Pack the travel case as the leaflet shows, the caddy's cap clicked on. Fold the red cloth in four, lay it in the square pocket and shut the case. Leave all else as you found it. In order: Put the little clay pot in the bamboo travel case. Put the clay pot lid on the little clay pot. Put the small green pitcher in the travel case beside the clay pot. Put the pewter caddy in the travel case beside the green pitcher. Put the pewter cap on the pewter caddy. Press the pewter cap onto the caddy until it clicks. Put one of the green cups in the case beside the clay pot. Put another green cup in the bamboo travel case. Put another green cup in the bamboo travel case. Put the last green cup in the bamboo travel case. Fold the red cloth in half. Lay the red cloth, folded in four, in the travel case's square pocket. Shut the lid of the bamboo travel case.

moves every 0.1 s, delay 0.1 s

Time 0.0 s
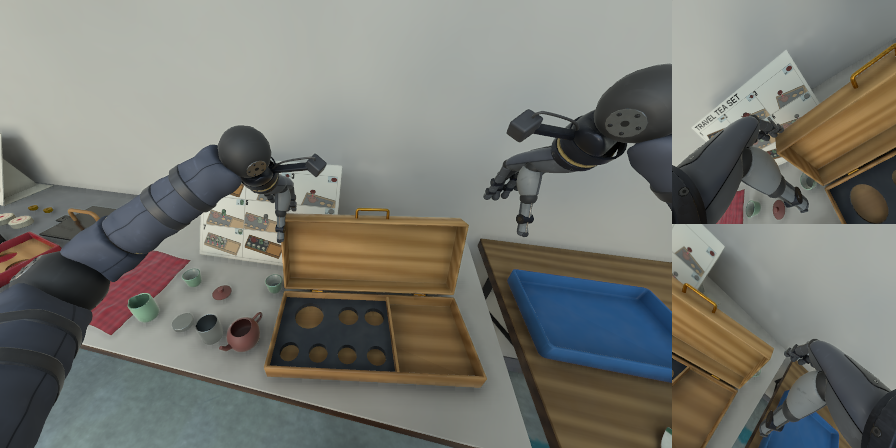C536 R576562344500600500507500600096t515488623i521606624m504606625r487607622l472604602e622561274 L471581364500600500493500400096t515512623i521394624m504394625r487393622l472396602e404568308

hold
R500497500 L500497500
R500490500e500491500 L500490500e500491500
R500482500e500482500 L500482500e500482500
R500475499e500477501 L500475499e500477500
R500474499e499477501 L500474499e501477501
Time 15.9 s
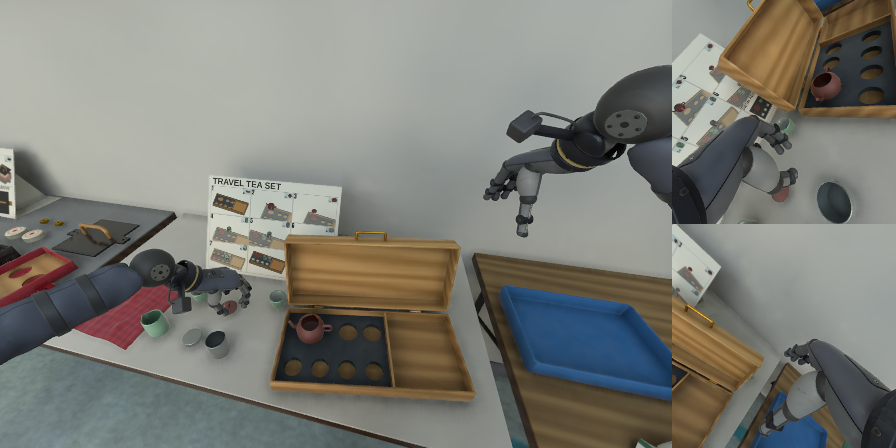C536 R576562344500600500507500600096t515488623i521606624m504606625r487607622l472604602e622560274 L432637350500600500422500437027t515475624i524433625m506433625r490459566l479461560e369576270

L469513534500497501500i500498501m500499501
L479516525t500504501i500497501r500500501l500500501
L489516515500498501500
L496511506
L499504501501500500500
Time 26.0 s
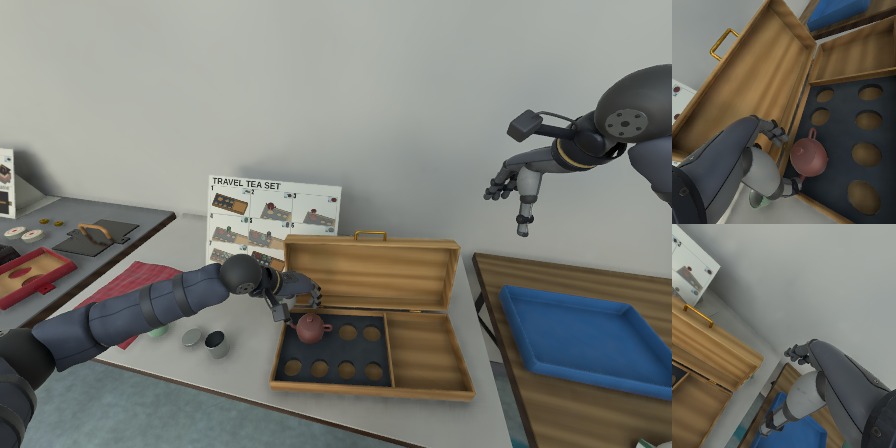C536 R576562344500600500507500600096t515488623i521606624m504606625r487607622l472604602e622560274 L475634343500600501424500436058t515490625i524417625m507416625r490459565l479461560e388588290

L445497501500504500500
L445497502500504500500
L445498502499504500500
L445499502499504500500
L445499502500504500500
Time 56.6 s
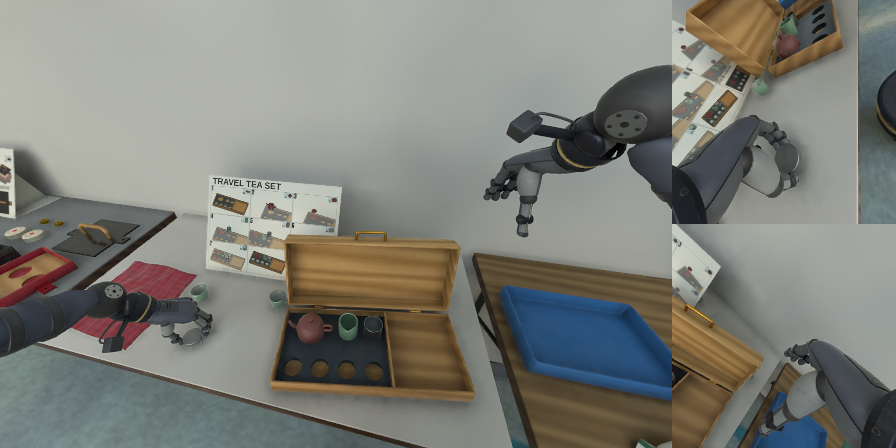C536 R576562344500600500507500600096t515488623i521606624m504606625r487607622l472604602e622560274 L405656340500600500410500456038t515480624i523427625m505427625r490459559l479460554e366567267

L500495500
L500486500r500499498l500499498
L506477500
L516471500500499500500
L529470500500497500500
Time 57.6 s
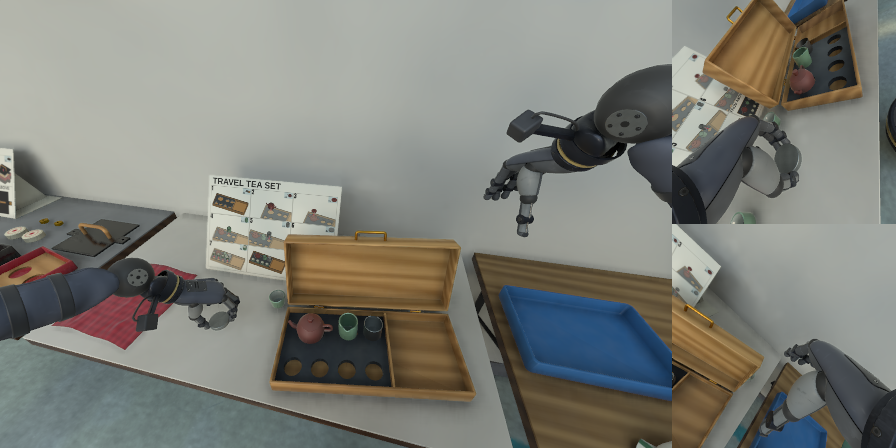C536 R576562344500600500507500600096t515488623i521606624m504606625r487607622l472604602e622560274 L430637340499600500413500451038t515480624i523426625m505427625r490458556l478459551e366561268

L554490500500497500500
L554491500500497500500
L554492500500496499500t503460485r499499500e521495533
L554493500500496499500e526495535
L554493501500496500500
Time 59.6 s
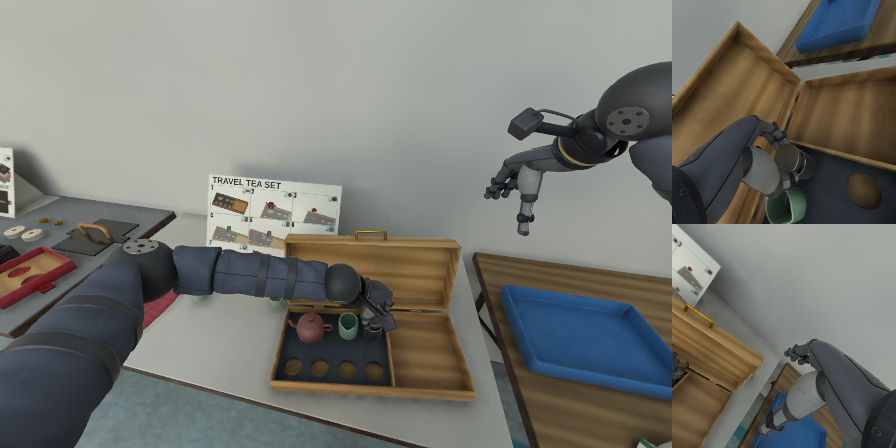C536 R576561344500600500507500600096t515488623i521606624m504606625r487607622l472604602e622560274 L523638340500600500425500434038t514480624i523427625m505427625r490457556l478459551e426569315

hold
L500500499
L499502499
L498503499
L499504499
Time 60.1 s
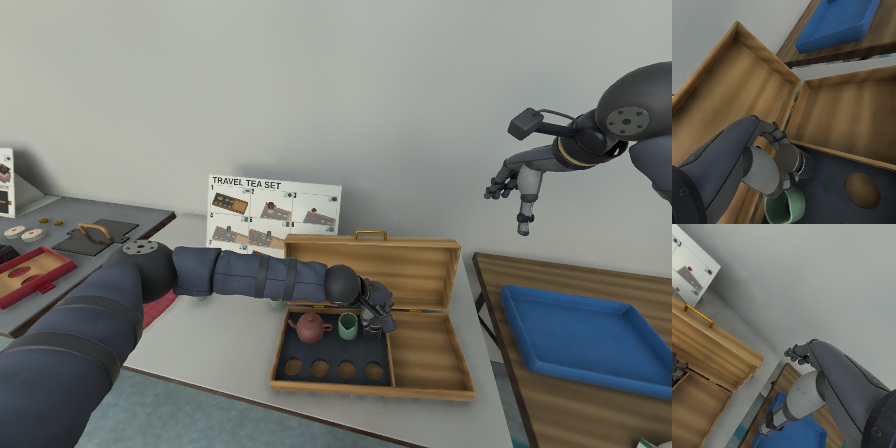C536 R576561344500600500507500600096t515488623i521606624m504606625r487607622l472604602e622560274 L523639340500600500425500434038t514480624i523427625m505427625r490457556l478459551e426570315

L500505499
L500505500
L500505500
L500505500
L500504500
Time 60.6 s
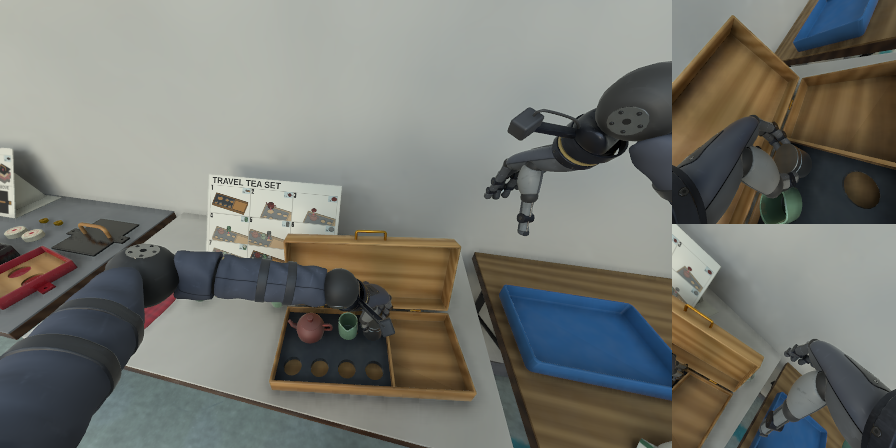C536 R576561344500600500507500600096t515488623i521606624m504606625r487607622l472604602e622560274 L522641340500600500425501434038t514480624i523427625m505427625r490457556l478459551e426571315

L500500500
hold
hold
L499500500
hold
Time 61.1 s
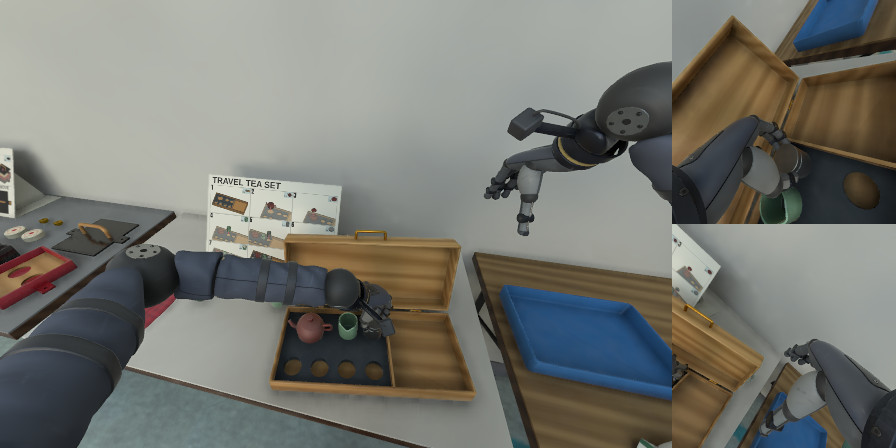C536 R576561344500600500507500600096t515488623i521606624m504606625r487607622l472604602e622560274 L523641339500600500425500434038t514480624i523427625m505427625r490457556l478459551e426572315

hold
L500503500
L500505500
L500507500
L500509500
L499511500
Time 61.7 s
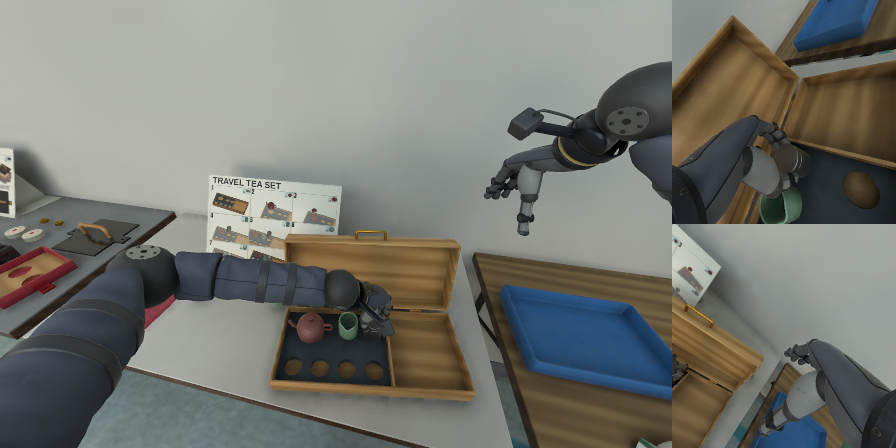C536 R576561344500600500507500600096t515488623i521606624m504606625r487607622l472604602e622560274 L523642340501600501425501434038t514480624i523427625m505427625r490457556l478459551e426572315

L499514500
L499516500499500501500
L499517500
L499518500
hold
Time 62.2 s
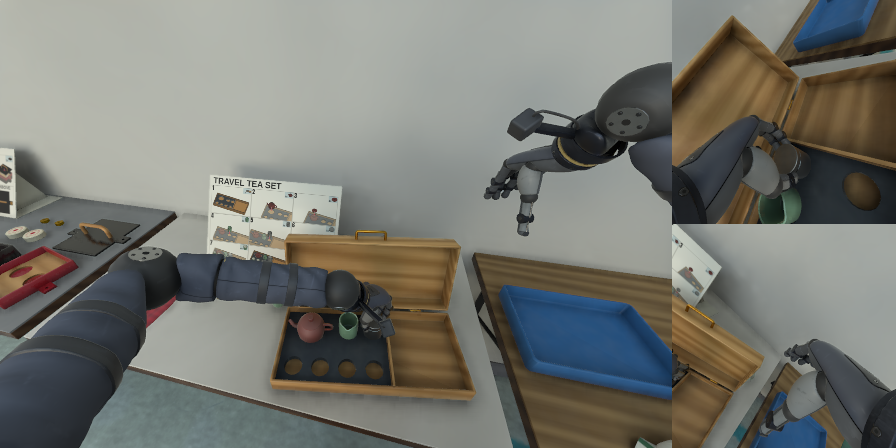C536 R576561344500600500507500600096t515488623i521606624m504606625r487607622l472604602e622560275 L523642341501600501425501434038t513481624i523428625m505428624r490457556l478459551e427573316

L498517500
L498516500
L498512500
L498508500
L498503500
L498500500
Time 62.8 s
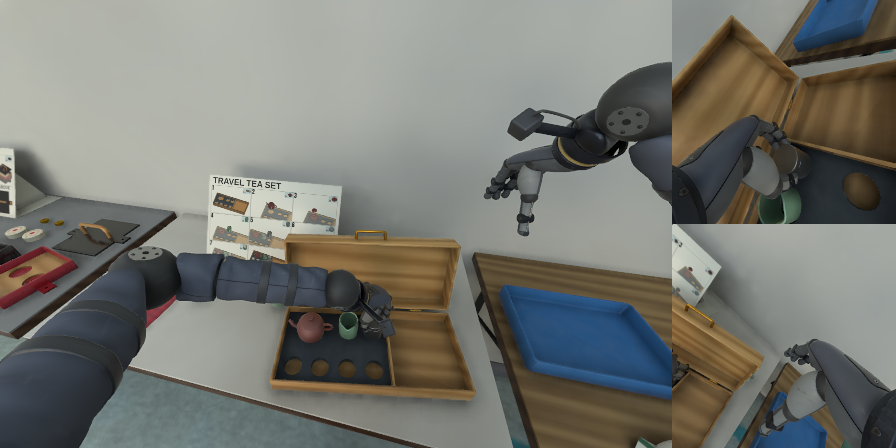C536 R576561344500600500507500600096t515488623i521606624m504606625r487607622l472604602e622560274 L523642340500600501425501434038t513481624i523428625m505428624r490457556l478459551e427573315

L499500500
L499500500
hold
hold
hold
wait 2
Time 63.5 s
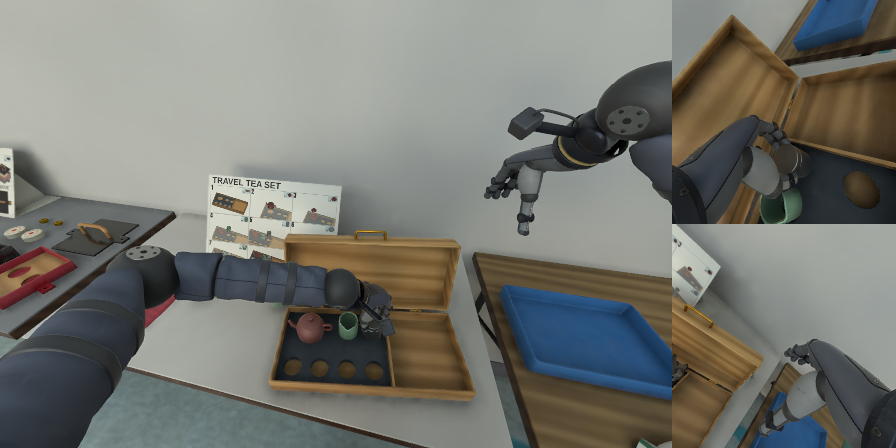C536 R576561344500600500507500600096t515488623i521606624m504606625r487607622l472604602e622560274 L522641340500600500425500434038t513481624i523428625m505428624r490457556l478459551e426572315

L499501500
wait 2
Lt503478495i499511498m500510497
Lt499500500i500501500m500501500
Lt500502500i500499500m500499500
Lt500502500i500497500m500497500
Lt500503500i500496500m500497500
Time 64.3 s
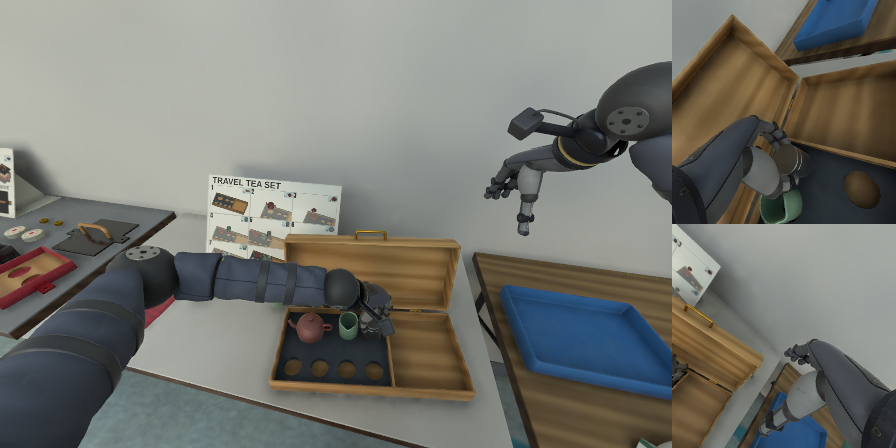C536 R576561344500600500507500600096t515488623i521606624m504606625r487607622l472604602e622560274 L522641340500600500425500434042t513483624i523426625m505426625r490457556l478459551e426572314

Lt500507500i500493500m500493500r500501502l500501501
Lt501505500i500494500r500502504l500501504
Lt501502500i500497500m501497500r500501503l500501503
Lt502499500r500501506l501501506
Li500501500l501501504
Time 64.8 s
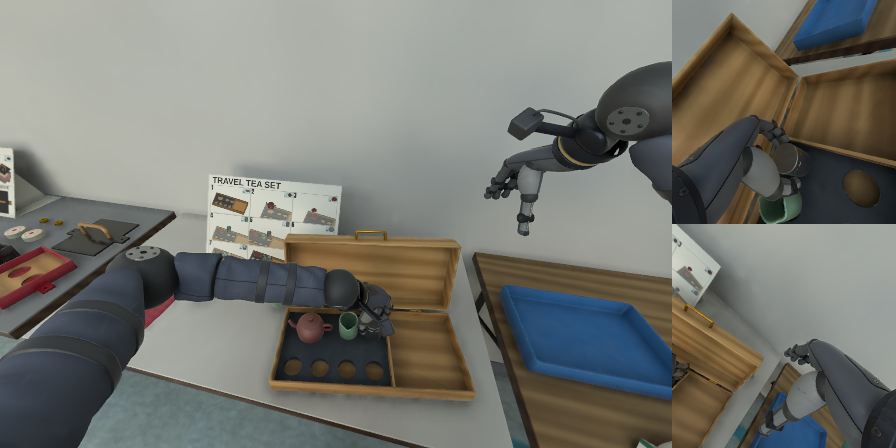C536 R576561344500600500507500600096t515488623i521606624m504606625r487607622l472604602e622560274 L522642340500600500425500434054t514488624i524419625m506419625r490459560l478460554e426572314

Lt501499500r500501505l501501504
Lr500500502
Lr500500502
Ll500500501
L500496499
L500489499
L500483500
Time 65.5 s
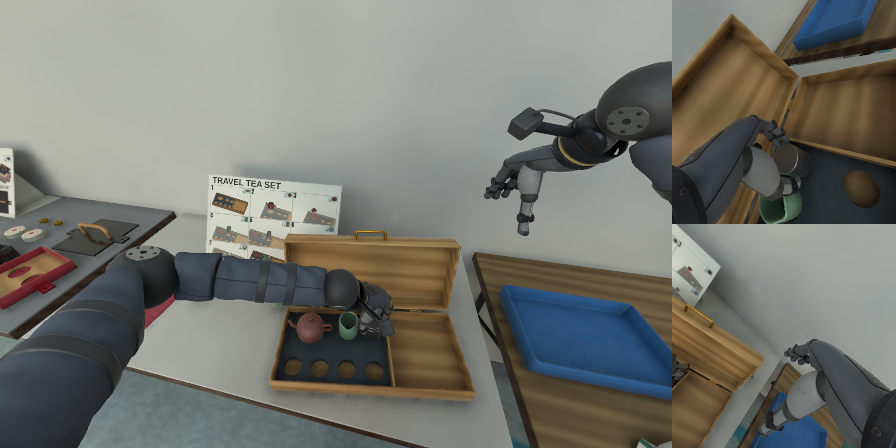C536 R576561344500600500507500600096t515488623i521606624m504606625r487607622l472604602e622560274 L522641339500600500425500434053t515487624i523420625m506420625r490459566l478461559e426572314

L501482501e499486502
L501486501
L501493501
hold
hold
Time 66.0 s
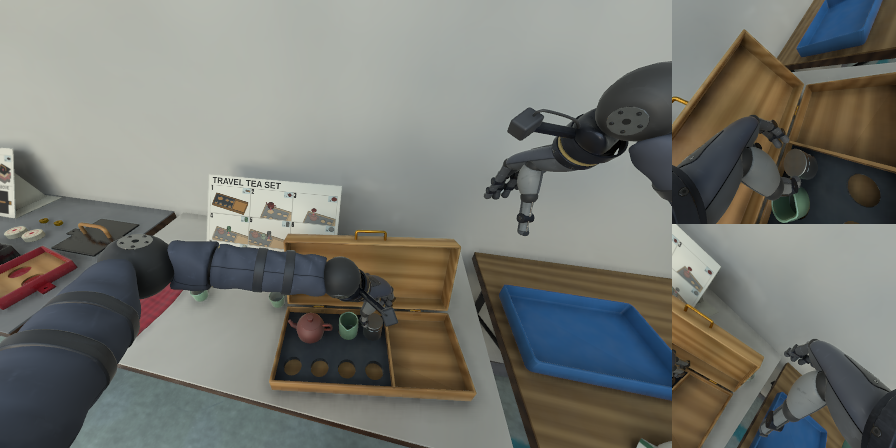C536 R576561344500600500507500600096t515488623i521606624m504606625r487607622l472604602e622560274 L523634340500600500425500434053t515487624i523420625m506420625r490459566l478461560e425567315

hold
Lt500491500i500508500m500508500
Lt500488500i500512500m500511500
Lt500488500i500512500m500511500
Lt500490500i500512500m500511500
Lt500490500i500510500m500510500
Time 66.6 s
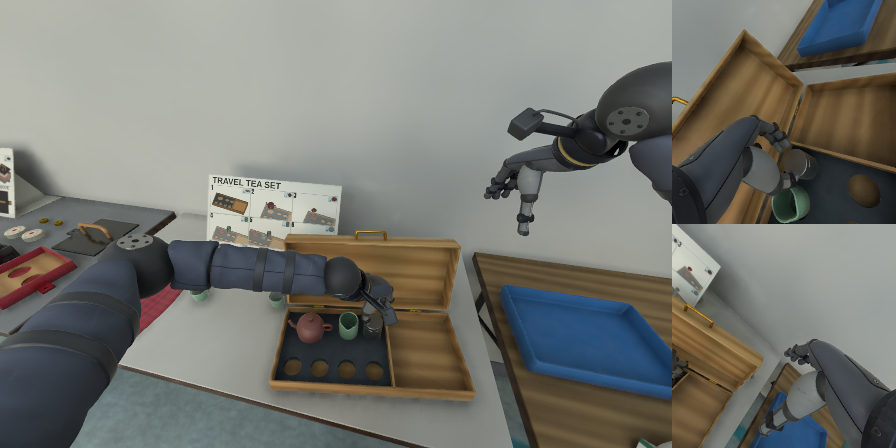C536 R576561344500600500507500600096t515488623i521606624m504606625r487607622l472604602e622560274 L523634340500600500425500434032t515477624i524430625m506429625r490459566l478461560e426567315

Lt500492500i500505500m500504500
Lt500496500i500503500m500504500
Lt500498499i500502500
Lt501489496i499508498m500507498r500500498l501500498
Lt500497499i500502499m500501499r500501500l501500500
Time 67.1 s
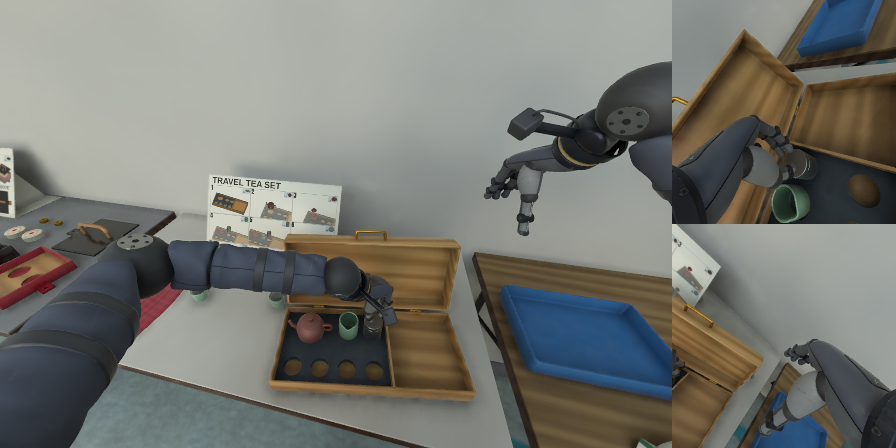C536 R576561344500600500507500600096t515488623i521606624m504606625r487607622l472604602e622560274 L523634340500600500425500434014t515468624i524439625m506439625r490459566l478461560e426567315

Lt501490497i499504498m500504498r500500498l501500498
Lt500504501i500498501m500499501r500500501l500500501
Lt500496499i500502500m500503500r500500499l500499499
Lt501491497i499505499m499505498r500500497l500500498
Lt499505502i501497501m500498501r500500501l500500501
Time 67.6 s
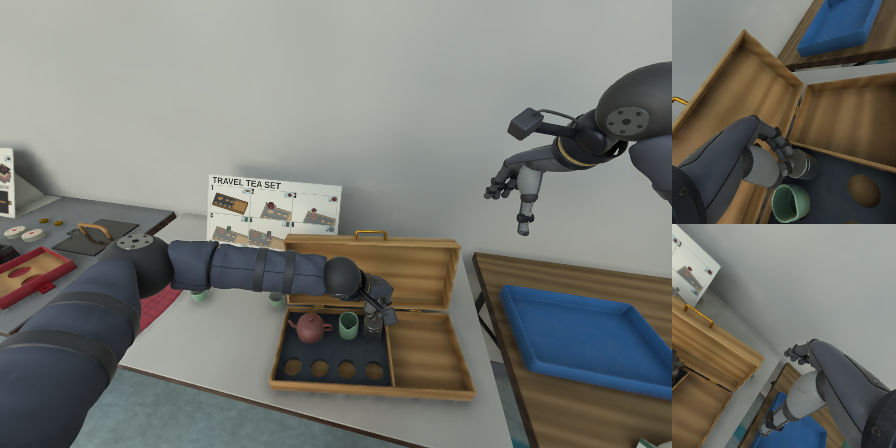C536 R576561344500600500507500600096t515488623i521606624m504606625r487607622l472604602e622560274 L523634340500600500425500434002t516461622i523443624m506443624r490460565l479461558e426567315

hold
Lr500500502l500500502
Lr500500501
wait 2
L500501500
L500503500
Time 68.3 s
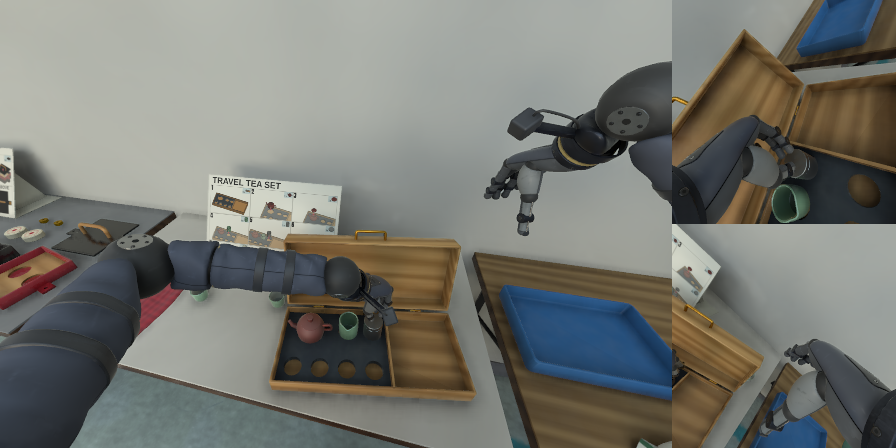C536 R576561344500600500507500600096t515488623i521606624m504606625r487607622l472604602e622560274 L523634340500600500425500434011t515466624i524440625m506440625r490460566l478461559e426567315

L500505500
L500506500
L500506499
L499506499
L499506500
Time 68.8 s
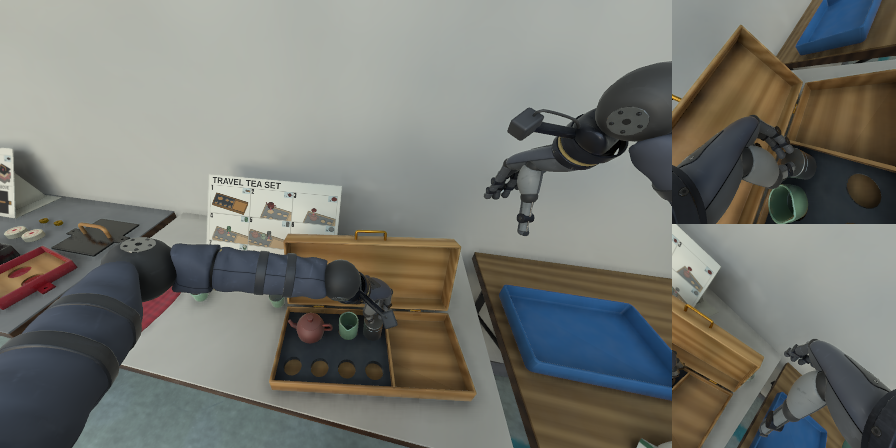C536 R576561344500600500507500600096t515488623i521606624m504606625r487607622l472604602e622560274 L523637340500600500425500434011t515466624i524440625m506440625r490460566l478461559e426569315

L500506500
L500500500
hold
hold
hold
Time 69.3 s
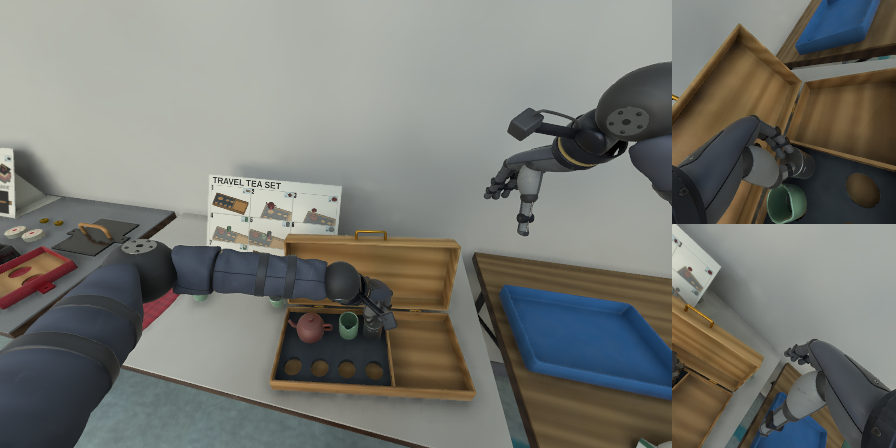C536 R576561344500600500507500600096t515488623i521606624m504606625r487607622l472604602e622560274 L523637340500600500425500434011t515466624i524440625m506440625r490460566l478461559e426569315

hold
hold
L499504500
L499508500
L499512500
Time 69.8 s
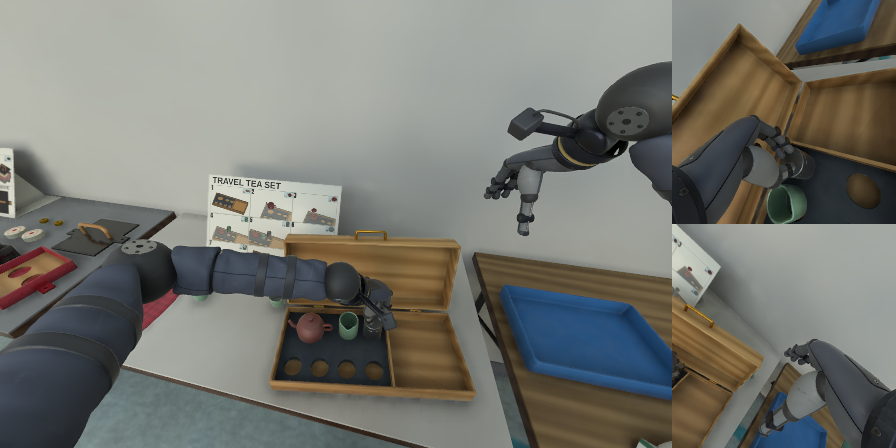C536 R576561344500600500507500600096t515488623i521606624m504606625r487607622l472604602e622560274 L523637340500600500425500434011t515467624i524440625m506440625r490460566l478461559e426570315

L499517500
L499520500t501500500m500499500
L498524500i500499500
L498528500
L498531500i500498500
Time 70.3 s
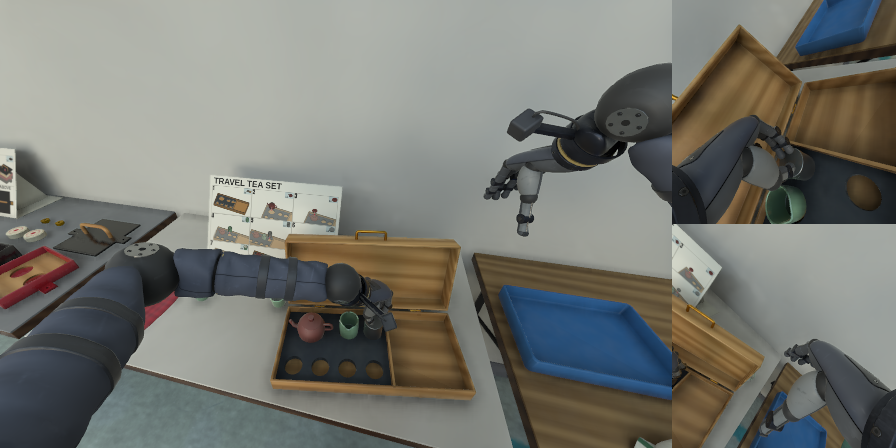C536 R576561344500600500507500600096t515488623i521606624m504606625r487607622l472604602e623560275 L524638341501600501425502434012t514467624i524441625m506441625r490460566l478461559e427571316

L498532500t501497500i500501500m500501500
Lt502489498i499505499m500504499r500500498l501500498
Lt503480494i499509498m500509497r500500497
L502503505499500500500t504473490i498513496m499511495l501499497
R502503506 Lr500500497
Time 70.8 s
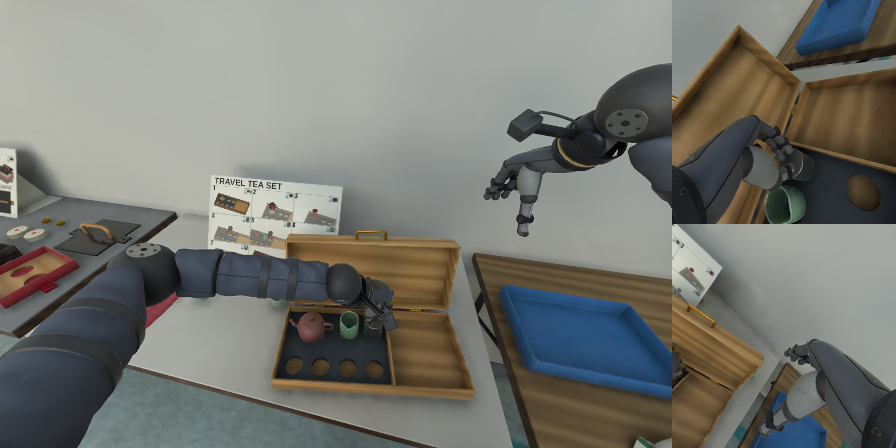C536 R576561344500600501507499600096t515488623i521606624m504606625r487607622l472604602e623560276 L524638341501600501424501434005t514464623i523442625m506446623r490460564l479461558e427571317

Lr500500497l501500498
L498502499501500500500l500500498
R498498498 Lr500500497l500500498
Lt500514505i501493502m501492504r500500502l500500502
L500501501t500516505i501492502m501490504
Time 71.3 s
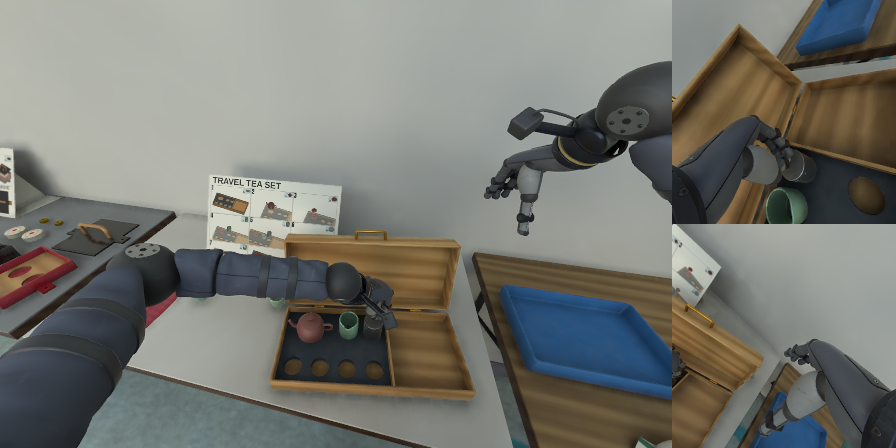C536 R576561344500600500507500600096t515488623i521606624m504606625r487607622l472604602e622560275 L524638341501600501424502434000t515453620i522446624m505448622r490460560l479460554e427571315

L499494500t500523504i501484502m501483503
L497487499t500530502i502475501m500482501r500500502l500500502
L488486495t500527500i500476500m500478500r500500502l500500502
L475492489t500515500i500486500m500485500r500500502e475491495
R500500499 L460497485t500505500m500492500r500500502
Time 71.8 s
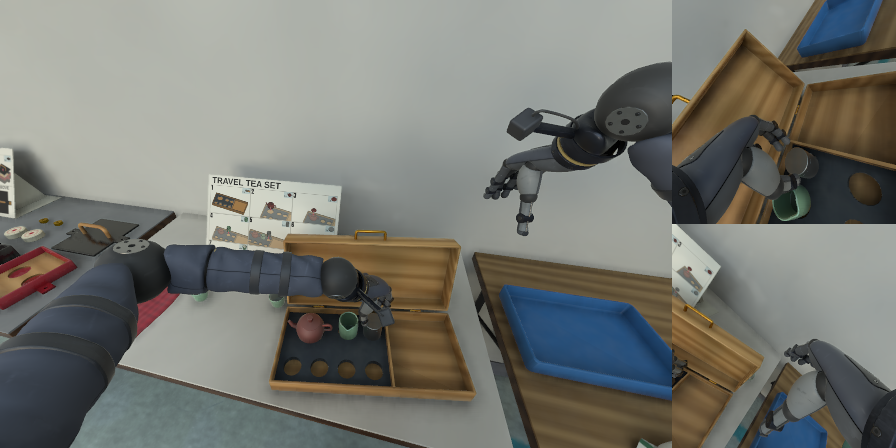C536 R576562344500600500507500600096t515488623i521606624m504606625r487607622l472604602e622560274 L520634339501600501425501434052t515487624i524419625m506422625r490460564l479461558e424569315

L450499483l500500501
L445501483t500499500
L445501485e449493474
L445501489e452490471
L445500492e454490467
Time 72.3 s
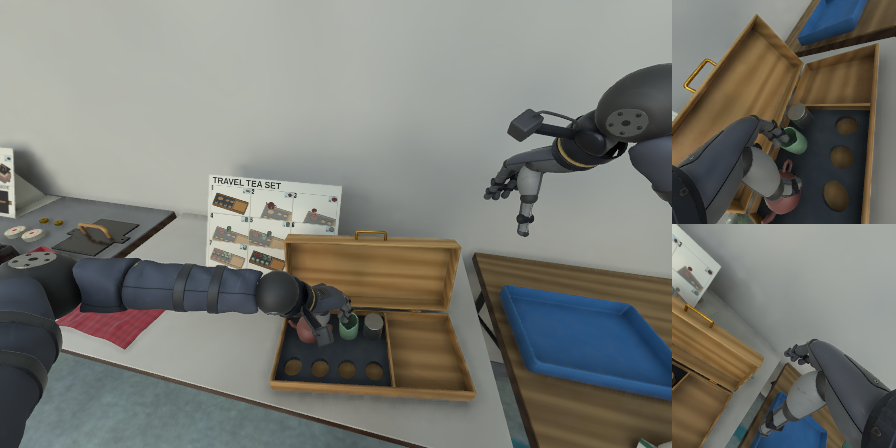C536 R576562344500600500507500600096t515488623i521606624m504606625r487607622l472604602e622560274 L493634332501600501425502434056t515489624i524417626m506418625r490460566l478461560e399567305

R500500500 L444501495e458491464
L444501498e460490461
L443501502e466489461
L444501505
L445501510
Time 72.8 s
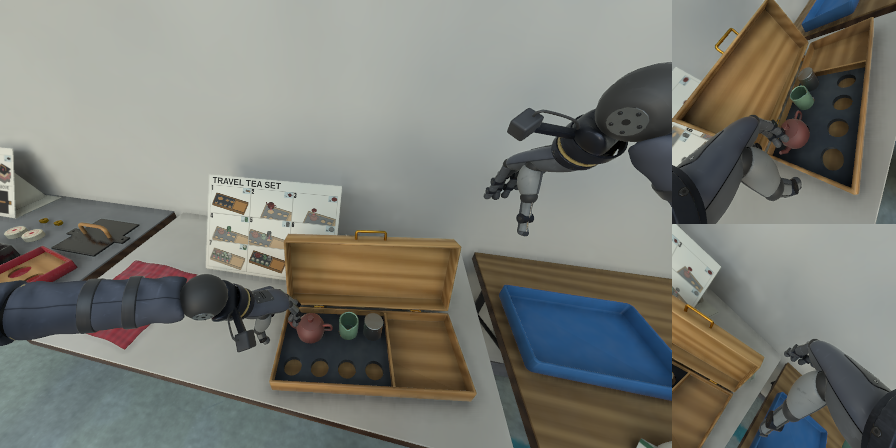C536 R576562344500600500507500600096t515488623i521606624m504606625r487607622l472604602e622560274 L463634331501600501425501434056t515489624i524417626m506418625r490460566l478461560e377561286

L445502513
L446502517500500501500
L447502521
L449502525
L450503527
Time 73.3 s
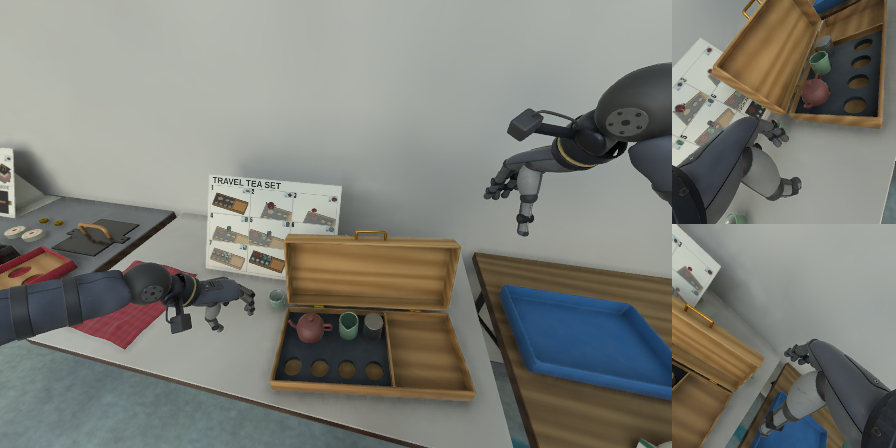C536 R576562344500600500507500600096t515488623i521606624m504606625r487607622l472604602e622560274 L435635340501600501425501434056t515489624i524417626m506418625r490460566l478461560e367559270

L453503530e501500503
L454503533
L456503536500500501500
L458504537
L462505537
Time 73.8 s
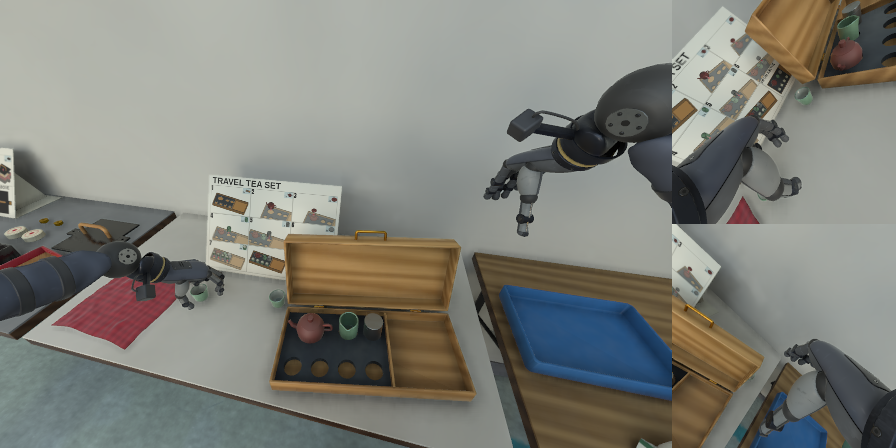C536 R576562344500600500507500600096t515488623i521606624m504606625r487607622l472604602e622560274 L410637358500600500425500434056t515489624i524417626m506418625r490460566l478461560e368560272

L465507536
L473509529
L482510520
L491507510
hold
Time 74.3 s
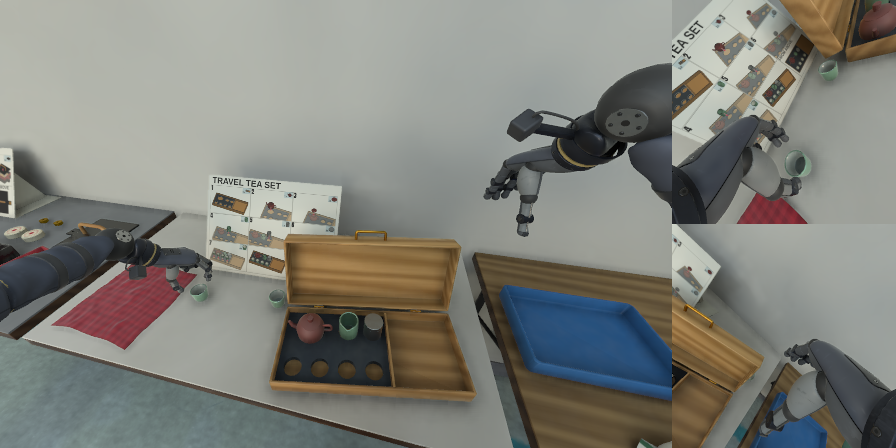C536 R576562344500600500507500600096t515488623i521606624m504606625r487607622l472604602e622560273 L396641372500600500425500434056t515489624i524417626m506418625r490460566l478461560e376567284

L499500500
hold
L500501500
L501510501
L501520502e507507507
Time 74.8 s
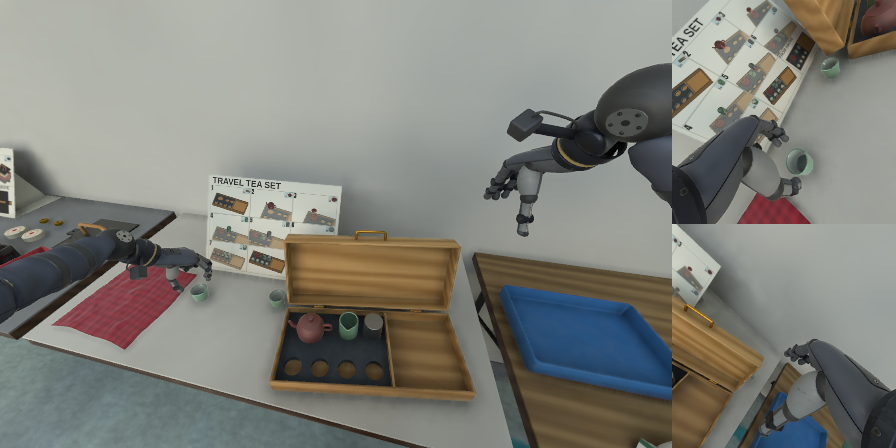C536 R576562344500600500507500600096t515488623i521606624m504606625r487607622l472604602e622560274 L396642373500600501425500434056t515489624i524417626m506418625r490460566l478461560e376567285

L501523501
L501519501
L500512500
hold
hold
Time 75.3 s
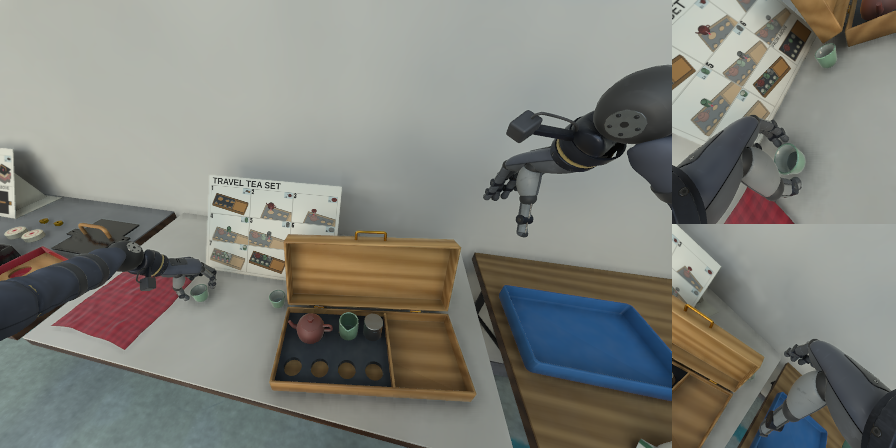C536 R576562344500600500507500600096t515488623i521606624m504606625r487607622l472604602e622560273 L396651373500600500425500434056t515489624i524417626m506418625r490460566l478461560e380572287

hold
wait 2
L500499500
hold
L500499499
hold
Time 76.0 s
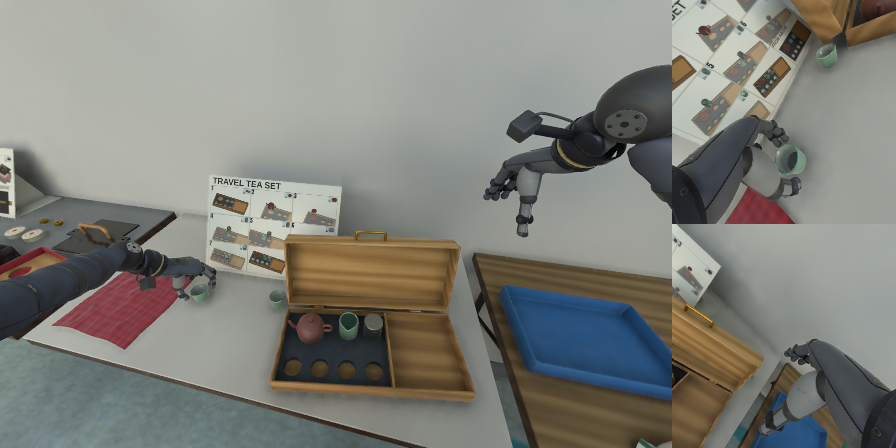C536 R576562344500600500507500600096t515488623i521606624m504606625r487607622l472604602e622560274 L396651373500600501425500434056t515489624i524417626m506418625r490460566l478461560e379572287

hold
Lt500496500i500503500m500503500
Lt500495500i500505500m500505500
Lt500495500
Lt500496500i500505500m500505500
L500500500t500496500i500505500m500505500
Lt500496500i500505500m500505500
